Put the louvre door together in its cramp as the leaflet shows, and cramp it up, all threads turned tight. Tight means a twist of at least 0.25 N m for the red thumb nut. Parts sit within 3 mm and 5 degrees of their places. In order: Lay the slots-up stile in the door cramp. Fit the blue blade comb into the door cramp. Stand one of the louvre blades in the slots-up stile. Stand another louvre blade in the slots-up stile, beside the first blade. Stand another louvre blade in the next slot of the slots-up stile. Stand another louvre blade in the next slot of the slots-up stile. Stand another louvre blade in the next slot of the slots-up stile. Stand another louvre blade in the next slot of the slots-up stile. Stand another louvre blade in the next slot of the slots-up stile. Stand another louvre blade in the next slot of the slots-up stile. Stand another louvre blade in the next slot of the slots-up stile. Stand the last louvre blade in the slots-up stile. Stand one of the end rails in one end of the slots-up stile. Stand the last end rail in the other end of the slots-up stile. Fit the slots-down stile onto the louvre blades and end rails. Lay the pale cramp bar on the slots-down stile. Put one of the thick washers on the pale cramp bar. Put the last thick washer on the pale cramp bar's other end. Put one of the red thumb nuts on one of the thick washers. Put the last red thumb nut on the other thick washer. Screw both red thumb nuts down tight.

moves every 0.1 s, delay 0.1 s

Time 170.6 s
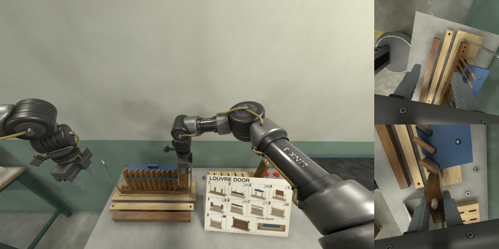C534 R495654354500600500502500600022e547560332 L401622322500600500500500600052e360536281

R498512500
R498514500499501500500
R499511501
R500509500500500500500
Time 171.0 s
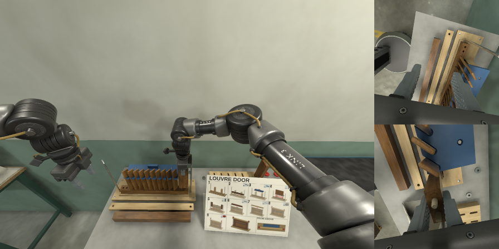C534 R494657354500600500503500600022e546563332 L401622322500600500500500600052e360536281

R501509499
R501509499
R501509500
R501506500
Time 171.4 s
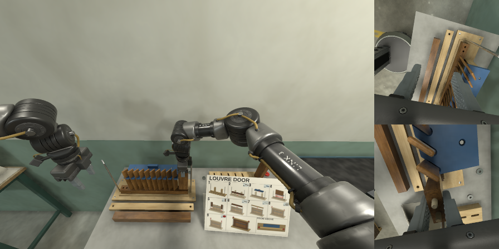C534 R494661354500600500503500600022e545566331 L401622322500600500500500600052e360536281

hold
hold
R501501500500500500512
hold
hold
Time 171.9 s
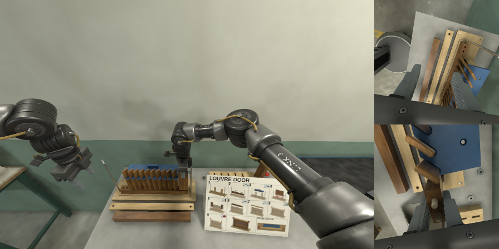C534 R494662354500600500503500600022e545567332 L401622322500600500500500600052e360536281

hold
hold
hold
hold
hold
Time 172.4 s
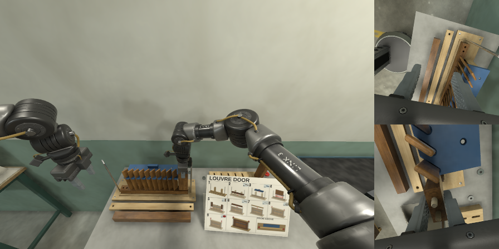C534 R495663354500600500503500600032e545567332 L401622322500600500500500600052e360536281

R500493500
R500482500
R500469500500501500500
R500460500
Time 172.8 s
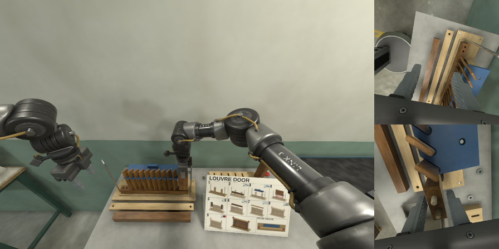C534 R494660354500600500503500600034e545565331 L401622322500600500500500600052e360536281

R502451500500504500500e505461499
R506442501500509500500e506449496
R515440503500516500500e514444494
R526444505499523500500e524453494
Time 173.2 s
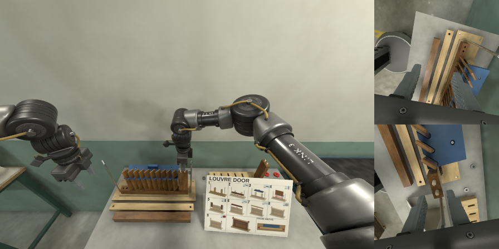C534 R495643355500600500508500600034e548552331 L401623322500600500500500600052e360536281

R541457507499527500500e536462495
R557473509499528500500e548477497
R567489510500525500500e557489497
R572500510500521500500e560498496
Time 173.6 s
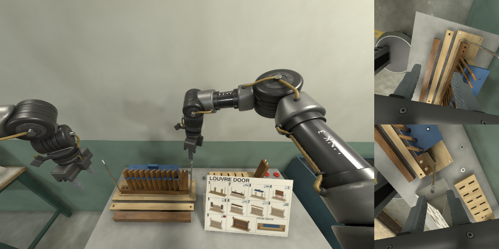C534 R509625357500600500540500592034e561536329 L402623322500600500500500600052e360536281

R572506509500518500500
R570510508499516500500
R569512508499517499500
R570513508500518499500
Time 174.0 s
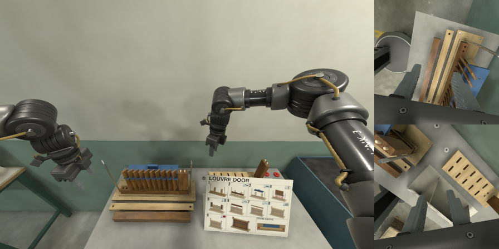C534 R536626360499600500562500578034e584537326 L401622322500600500500500600052e360536281

R570513509500519499500e547511486
R571513509500520500500e544509484
R570513509500522500500e540509483
R570514509500523500500
